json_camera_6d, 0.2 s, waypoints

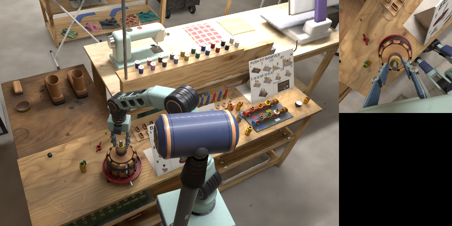R -237 148 1398, -8 69 72, 99 12 0, 48. Base. Camera 1378, 8 -69 -72
{"arm": {"position": [-0.237, 0.148, 1.398], "rotation": [0.088, -0.713, 0.696, 0.993, 0.118, -0.005], "gripper": 0.048}, "base": [0.000, 0.000, 0.000]}

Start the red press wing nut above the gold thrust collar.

{"arm": {"position": [-0.235, 0.125, 1.374], "rotation": [0.088, -0.714, 0.695, 0.993, 0.119, -0.003], "gripper": 0.048}, "base": [0.000, 0.000, 0.000]}
